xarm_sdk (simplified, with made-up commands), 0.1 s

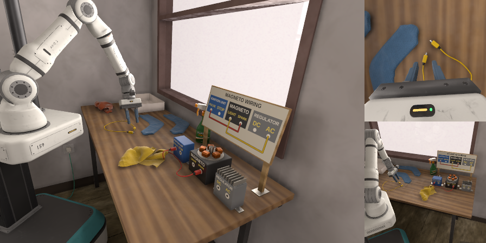R 320 385 43, 26 -23 -94, -67 -74 0, 36. Base. Camera 863 -562 449, -25 90 -35, 96 28 5
arm.set_servo_cartesian([320.1, 384.9, 43.3, -179.8, -20.7, -42.1])
arm.set_gripper_position(276)
base.move(0.0, 0.0, 0.0)

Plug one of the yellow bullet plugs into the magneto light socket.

arm.set_servo_cartesian([326.0, 380.4, 24.6, -180.0, -21.1, -41.3])
